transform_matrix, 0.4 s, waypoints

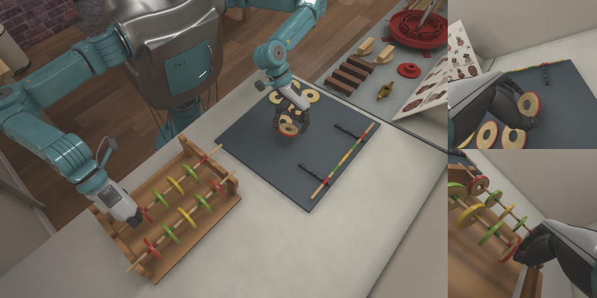R 575 -437 104, 0 0 -100, 99 13 0, 0, tips 15 37 125, 16 55 126, 6 44 67. L 609 65 74, 12 -30 -95, -83 -55 7, 41, tips 15 -8 124, 15 -84 126, 7 -44 67. Base. Camera 921 -379 742, -47 30 -83, 62 78 -7
right matrix: -0.125 0.992 0.002 0.575 0.992 0.125 0.001 -0.437 0.001 0.003 -1.000 0.104; gripper: 0.000; thumb: 0.015 0.037 0.125; index: 0.016 0.055 0.126; middle: 0.006 0.044 0.067
left matrix: 0.545 -0.830 0.120 0.609 -0.778 -0.554 -0.295 0.065 0.312 0.067 -0.948 0.074; gripper: 0.041; thumb: 0.015 -0.008 0.124; index: 0.015 -0.084 0.126; middle: 0.007 -0.044 0.067
base: 0.000 0.000 0.000

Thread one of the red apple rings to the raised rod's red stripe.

right matrix: -0.125 0.992 0.003 0.575 0.992 0.125 0.000 -0.437 0.000 0.003 -1.000 0.104; thumb: 0.016 0.044 0.123; index: 0.017 0.048 0.124
left matrix: 0.312 -0.934 0.172 0.570 -0.679 -0.346 -0.647 -0.017 0.664 0.085 -0.743 0.094; gripper: 0.026; thumb: 0.015 -0.011 0.125; index: 0.016 -0.080 0.126; middle: 0.006 -0.044 0.067
